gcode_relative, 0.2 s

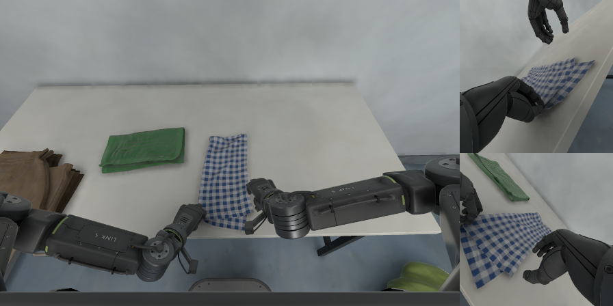R 366 -71 887, 8 2 -100, 95 30 9, 37, tips 13 15 105, 18 64 105, 3 64 106, -10 65 102, -24 66 92. L 333 90 823, 31 -14 -94, -86 38 -34, 0, tips 13 -38 102, 19 -47 105, 3 -47 105, -11 -42 102, -24 -44 92. Base. Head 0 54. Camera 126 0 1454, 58 0 -81, 0 -100 0

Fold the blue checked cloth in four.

T2 G91 G1 X-9.1 Y1.6 Z-0.3 A-0.7 B-1.7 C0.4 S0.0
